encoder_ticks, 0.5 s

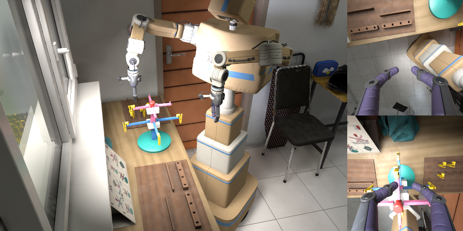R joints 113 40 -121 91 -74 15 -89, 429 -357 327, 1 -4 -100, -68 -73 2, 30, tips 0 -24 146, 0 23 147. L joints 114 12 -109 106 -70 18 -132, 356 119 349, 0 -1 -100, -72 -69 0, 27, tips 0 22 146, 0 -22 147. Torso joints 606. Base. Camera 1419 688 1177, -65 -51 -57, -61 79 -1
3332,2498,666,3079,1206,2217,1039,30,0,-24,146,0,23,147,3341,2180,811,3251,1249,2252,542,27,0,22,146,0,-22,147,606,0,0,2048

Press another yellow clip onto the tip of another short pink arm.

3330,2664,668,3215,1183,2156,1625,30,0,-24,146,0,23,147,3341,2180,810,3250,1249,2251,541,28,0,22,146,0,-22,147,607,0,0,2048
